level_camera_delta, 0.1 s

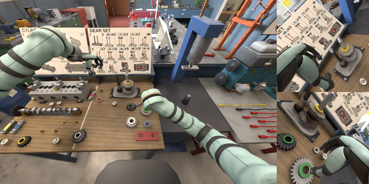R 43 457 322, 2 100 7, -4 -7 100, 51, tips 13 9 105, 20 72 105, 6 73 105. L -205 285 393, 15 99 -3, -36 2 -93, 26, tips 13 -13 92, 13 -66 93, 6 -37 62. Base. Head -1 41. Camera 548, 0 75 66, 100 0 0

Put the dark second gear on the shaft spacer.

R506513494495515502501t500498500i500498500m500499501 L454501471497496496504t500502499i500498499m500500501 B500500500
